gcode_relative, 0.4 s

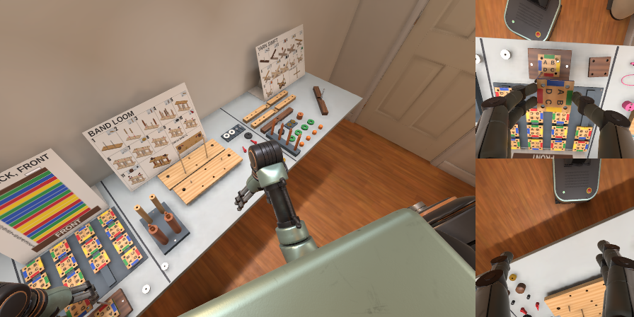R 393 -216 135, 0 0 -100, 0 100 0, 126, tips 0 -75 146, 12 74 147, -12 74 147. L 294 357 116, 0 0 -100, -38 93 0, 51, tips 0 34 145, 12 -33 147, -12 -34 147. Base. Camera 121 -27 787, 56 -23 -80, -38 -92 0

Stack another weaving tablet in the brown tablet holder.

T1 G91 G1 X-0.2 Y-0.4 Z0.0
T2 G91 G1 X-18.6 Y-20.7 Z-9.9 A0.0 B0.0 C0.0 S35.8
